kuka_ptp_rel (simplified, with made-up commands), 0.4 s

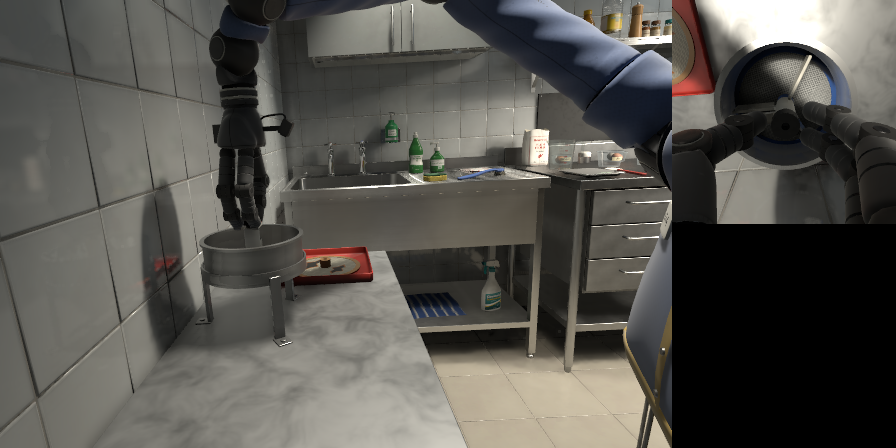R joints 133 15 -120 96 -68 39 64, 756 3 1016, 0 0 -100, -25 97 0, 36, tips 0 -30 177, 15 28 178, -15 29 178. Torso joints 488. Camera 345 583 1147, 39 -89 -22, -92 -39 -5

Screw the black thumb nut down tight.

PTP_REL {A1 3.64, A2 -2.22, A3 -5.87, A4 0.60, A5 7.11, A6 2.89, A7 -40.80}
GRIP(35.9)
